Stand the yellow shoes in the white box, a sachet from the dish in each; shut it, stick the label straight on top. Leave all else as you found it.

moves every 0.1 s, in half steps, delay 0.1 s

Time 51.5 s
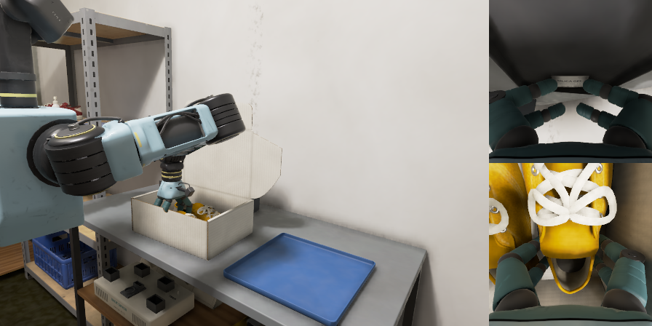C512 R448596477500600500439500421065t519461631i519541631m481540631r481462631e487512418 L462603566559580512481500598029t519522608i519477608m481486605r481515606e372545511

hold
R499500502
hold
Lt500494498i500511496m500501500r500499500
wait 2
R500488500 L498506496
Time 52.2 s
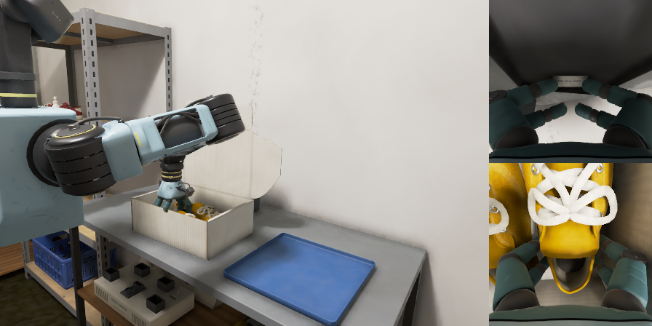C512 R448596477500600500439500421065t519461631i519542630m481540631r481462630e487512418 L462602566559580512481500598028t519521608i519478608m481488605r481514605e372545511

R500474500r500500501 L498502496
R501446498i500499501 L498496496
R502420494t500506501i500493501m500494500r500506501 L497484498
R508398484503500499500t500512501i500487501m500488500r500512501e510452466 L491464496
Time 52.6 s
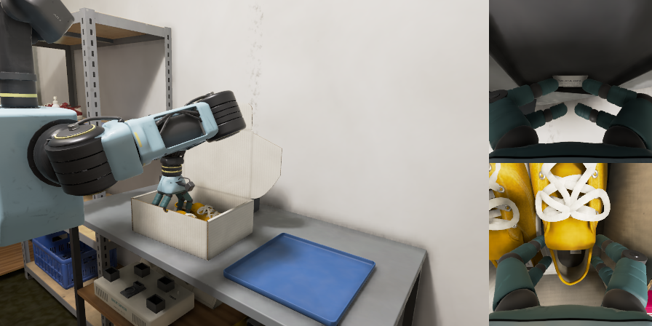C512 R449588477500600500439500421063t519462631i519540631m481539631r481463631e488509416 L461602566559580512481500598027t519521609i519478609m481488605r481513605e371544511

R517386470503498499500t500512500i500488500m500488500r500512500e514446452 L479444491i500509496m500499501r500501501
R530392450504498498500t500498500i500488500m500488500r500512500e524448432 L456436483500498500500t500496498i500506497m500497502r500503502e427468529
R542406432505496496500i500489500m500495500r500506500e534458415 L431438474499496502500r500504502
R556432413509496494500i500495500m500494500r500506500e542472394 L406452465496494502500i500507497m500498501r500502501
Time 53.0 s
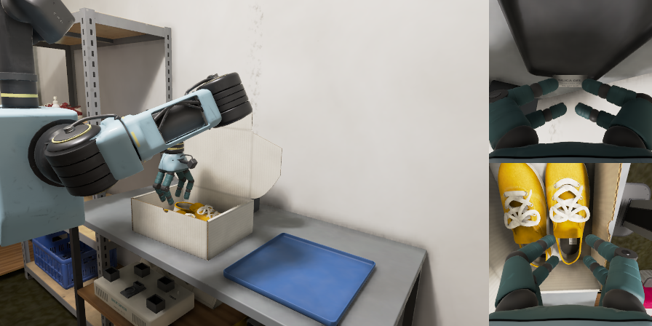C512 R452572472501600502439502421043t519469631i519528631m481527631r481475631e490502409 L457594565559580512480499598027t519521609i519478609m481487606r481515606e364541514

R566454397510494492500t500497500i500495500m500495500e545488374 L388468456495490504500t500495498i500508496m500500499r500500499
R573476387510494492500t500512498i500487496m500486496r500514496e544504362 L377480447493484507500i500509496m500502499r500498499
R575488384508494491500t500505500i500498500m500498500r500501500e537520355 L377482440492480509500t500494497i500510494r500497498
R569496392508494491500t500512500e527532363 L384476430492478509500i500511494m500503498
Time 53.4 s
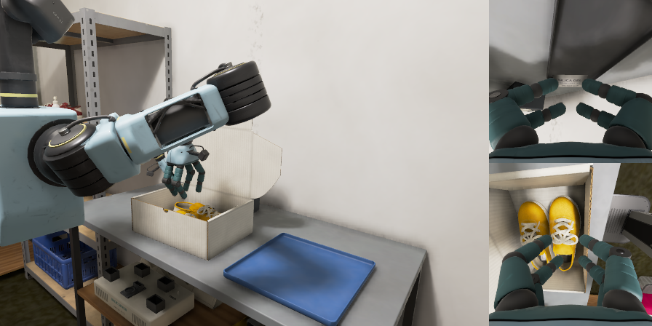C512 R463564455505599509442510419032t519470631i519518630m481518630r481483630e498498388 L438588558556582515473501596028t519521609i519478610m481487606r481515606e341536517

R562500404508496491500t500506499i500492498m500492498r500507498e515538374 L392468421492478509500m500502499
R547500428504496493500t500516495i500477490m500477490r500522490 L403456411492478509500
R531500448503498495500t500502500i500499500m500499500r500500499 L414450404493476510500
R517502470t500500502i500510503m500510503r500490503 L433444397493476510500
